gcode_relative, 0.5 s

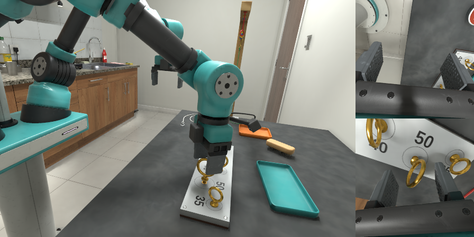R 739 -67 83, -1 1 -100, 56 -83 -1, 60. L 519 262 200, 0 0 -100, 100 1 0, 94. Camera 773 -498 331, -24 91 -33, 96 28 6

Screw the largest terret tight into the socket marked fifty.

T1 G91 G1 X0.2 Y-0.7 Z2.0 A0.2 B-0.5 C53.2 S60.0
